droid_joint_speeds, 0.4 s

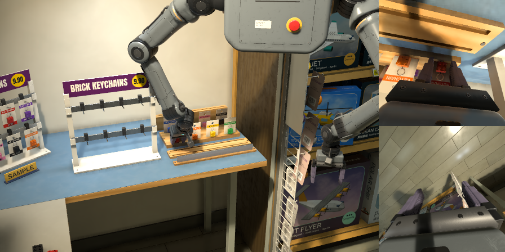R joints -46 26 -23 102 0 -50 34, 50 -240 27, 0 0 -100, 0 100 0, 94. L joints 25 51 -111 83 30 -49 110, 295 402 28, 53 29 -80, -47 88 1, 40. Torso joints 674. Base. Camera -1506 30 992, 89 16 -44, 17 -99 -1

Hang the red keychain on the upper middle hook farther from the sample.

[0.00, 0.00, 0.00, 0.00, 0.00, 0.00, 0.00, 0.00, 0.00, 0.00, 0.00, 0.00, -0.01, 0.00, 0.00, 0.81, 0.000, 0.000, 0.000, 0.000]
